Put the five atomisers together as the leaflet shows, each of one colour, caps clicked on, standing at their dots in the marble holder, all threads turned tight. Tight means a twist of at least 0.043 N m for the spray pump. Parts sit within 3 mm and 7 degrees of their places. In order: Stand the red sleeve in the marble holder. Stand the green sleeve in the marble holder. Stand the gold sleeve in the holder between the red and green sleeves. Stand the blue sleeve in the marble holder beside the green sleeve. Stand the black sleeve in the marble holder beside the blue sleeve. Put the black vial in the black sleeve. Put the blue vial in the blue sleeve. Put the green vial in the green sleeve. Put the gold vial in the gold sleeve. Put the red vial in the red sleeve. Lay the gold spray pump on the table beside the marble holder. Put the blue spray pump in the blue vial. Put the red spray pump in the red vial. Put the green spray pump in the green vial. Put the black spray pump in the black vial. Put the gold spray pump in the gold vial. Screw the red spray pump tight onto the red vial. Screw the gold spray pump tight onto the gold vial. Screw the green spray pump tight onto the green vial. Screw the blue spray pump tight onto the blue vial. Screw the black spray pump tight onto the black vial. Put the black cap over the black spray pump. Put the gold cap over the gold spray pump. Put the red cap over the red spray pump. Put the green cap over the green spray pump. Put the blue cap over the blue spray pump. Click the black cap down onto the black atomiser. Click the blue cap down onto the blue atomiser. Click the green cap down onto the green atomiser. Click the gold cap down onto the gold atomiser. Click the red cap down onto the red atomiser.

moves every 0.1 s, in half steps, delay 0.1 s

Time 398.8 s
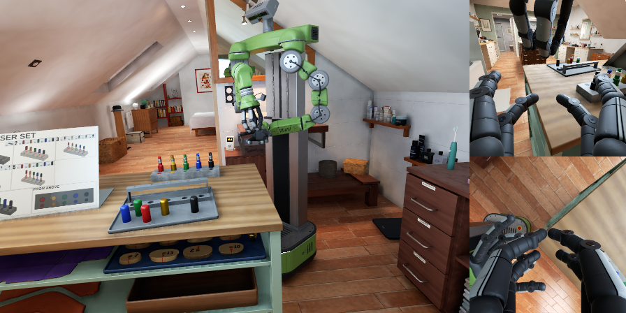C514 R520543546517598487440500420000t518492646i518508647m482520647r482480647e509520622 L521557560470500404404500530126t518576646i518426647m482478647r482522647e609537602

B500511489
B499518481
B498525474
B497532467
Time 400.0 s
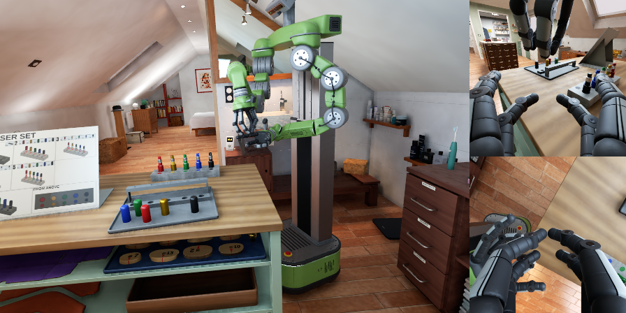C514 R510543529512597481416500445000t518492646i518508647m482520647r482480647e525520605 L515558541440500420420500560126t518576646i518426647m482478647r482522647e614537554

B498559437
B498558438
B497557440
B497554443
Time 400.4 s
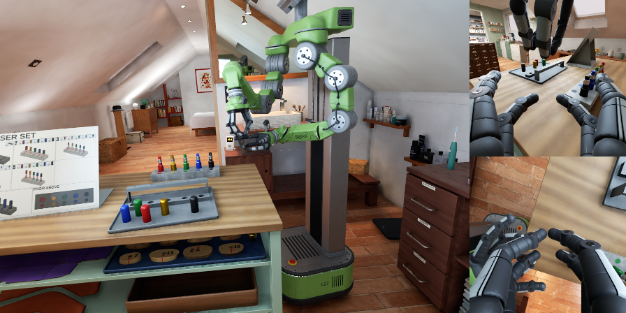C514 R502543519508598479407500464000t518492646i518508647m482520647r482480647e533520589 L509558531425500434434500575126t518576646i518426647m482478647r482522647e608537519

B498551445
B498547449
B498542455
B498537461
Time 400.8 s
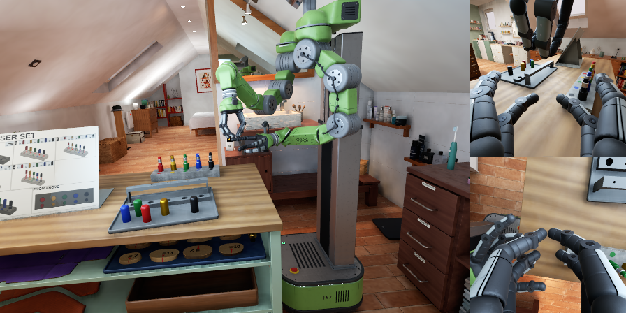C514 R494543514505598478402500479000t518492646i518508647m482520647r482480647e536520578 L504558524415500447447500585126t518576646i518426647m482478647r482522647e599537497

B498531467
B498525473
B498518480
B499512487
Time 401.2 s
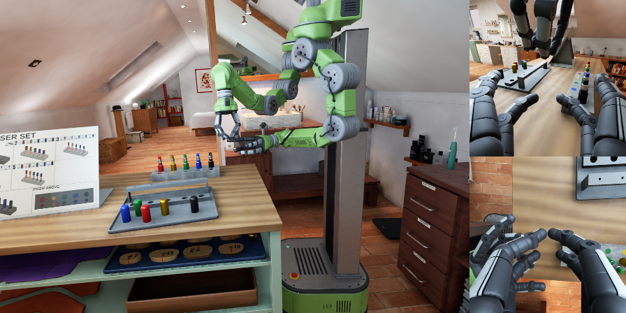C514 R490543512503598478401500487000t518492646i518508647m482520647r482480647e537520573 L500558521411500454454500589126t518576646i518426647m482478647r482522647e593537488

hold
hold
hold
hold
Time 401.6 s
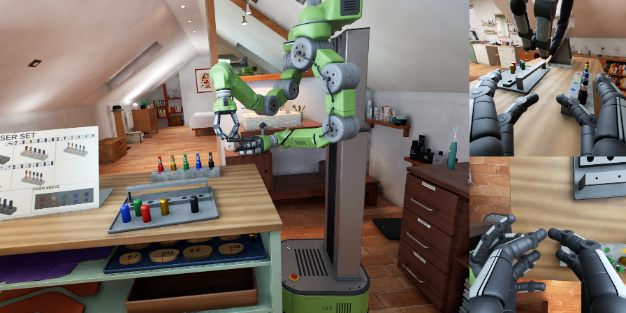C514 R489543512503598478401500488000t518492646i518508647m482520647r482480647e537520572 L499558521411500455455500589126t518576646i518426647m482478647r482522647e592537485

hold
hold
R493500522502502500500 Lt500492500i500505500m500497500r500503500
R483498548502504500500 Lt500487500i500511500
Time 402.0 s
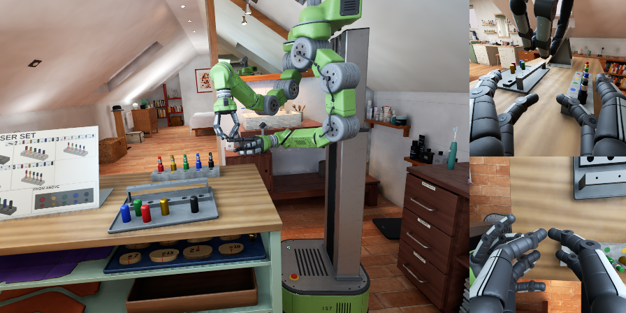C514 R489543513503598479401500489000t518492646i518508647m482520647r482480647e537519573 L500558521411500455455500589126t518574647i518427647m482478647r482522647e592537484

R478498569504508498500 Lt500484500i500511500
R472500579506510498500 Lt500484500i500511500
R466500591508510498500 Lt500483500i500511500
R461500601508512498500 L500496500502498500500t500483500i500511500
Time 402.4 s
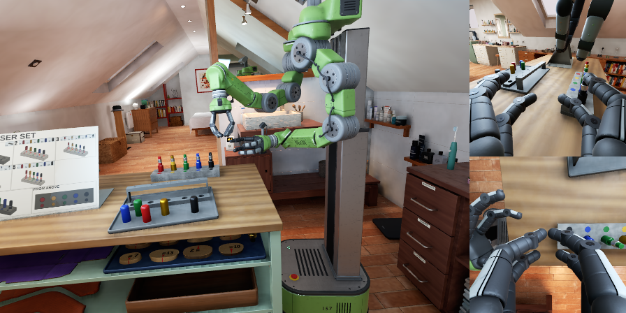C514 R482543530503598482400502495000t518492646i518508647m482520647r482480647e536516581 L499558521411500455455500589096t518553647i518441647m482476647r482524647e592537484

R457500611510516498500 L486486494506482502500t500484500i500510500
R455502619512516498500 L472476487512464504500t500488500i500511500
R453502621512516500500 L457466479518452504500t500488500i500511500
R453502621512518500500 L449462471522446503500t500488500i500511500
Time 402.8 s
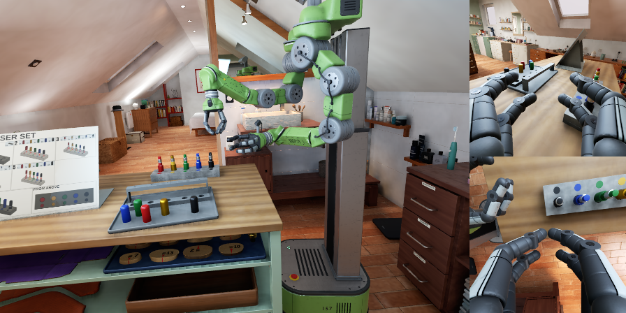C514 R473544552503599488400504506000t518492646i518508647m482520647r482480647e535512590 L495554518420502440440494580069t518537647i518452647m482476647r482524647e591540492

R453500621512520500500 L443464459524442501500t500489500i500511500
R453500619512518500500 L439470446526442497500t500494500i500512500
R453500619512518500500 L432480432530444493500t500497500i500512500
R453500619514518500500 L428492420534446491500m500500499
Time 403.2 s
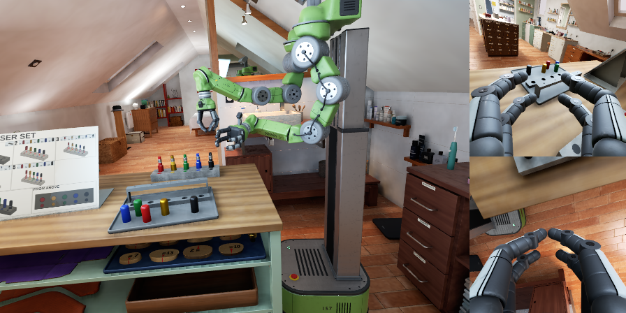C514 R461544582502600496403503522000t518492646i518508647m482520647r482480647e530508602 L481548505456519412410482541042t518526647i518467647m482476647r482524647e572544518

R455500617514518502500 L428502410538450491500i500508500
R457500613512516502500 L431514402540458489500
R459500605510514502500 L441522395540464489500
R463498599510514502500e479452537 L449528391540468491500e440482492
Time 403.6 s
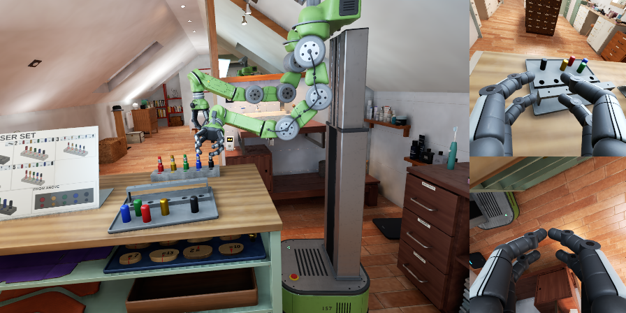C514 R452545604503600504406501533000t518492646i518508647m482520647r482480647e525507608 L468551487486543411402483507035t518525647i518474647m482476646r482524647e553541523

R468498587508512504500e483450532 L459534389542472493500
R472498575506510504500 L469534387544474493500
R478500565506508502500 L481534390542478495500
R481498554504506502500 L491532396542484497500
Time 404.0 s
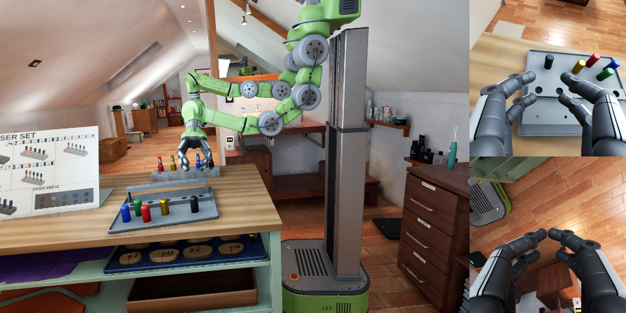C514 R445545623502600509409499541000t518492646i518508647m482520647r482480647e520500616 L460559463507568427402491482034t518525647i518475647m482476646r482524647e533533516

R491498532 L502526404540488499500
R498498510502500502500 L512518412536490501500
R504498500 L516512422530492503500
L518506434524494505500
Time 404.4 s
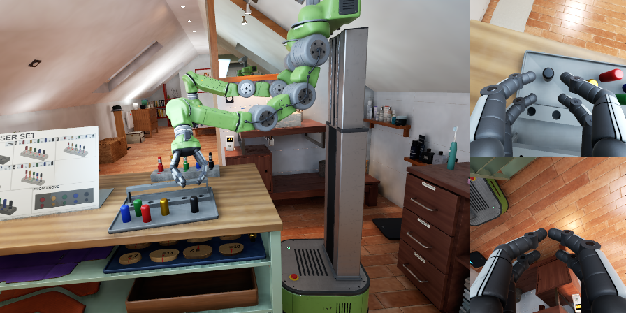C514 R443545629502599510409497542000t518492646i518508647m482520647r482480647e517499619 L460565443514585450404499471034t518525647i518475647m482476646r482524647e524526501

L517508452518498506500
L513512468512500504500
L508506486
L504500498
